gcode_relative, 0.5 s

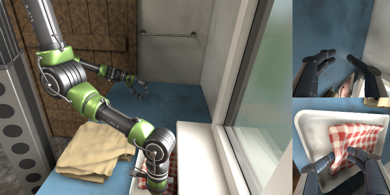R 358 -453 31, 24 44 -87, 41 76 50, 28, tips 0 -23 145, 12 22 147, -12 22 146. L 502 89 92, 57 -40 -72, 58 -42 70, 27, tips 0 23 146, 12 -21 147, -12 -21 147. Base. Camera 173 -811 597, 32 82 -48, 94 -35 2

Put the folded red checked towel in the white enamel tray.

T1 G91 G1 X-5.6 Y-12.2 Z6.3 A0.0 B0.0 C0.0 S28.5
T2 G91 G1 X0.0 Y0.0 Z0.0 A0.0 B0.0 C0.0 S27.0
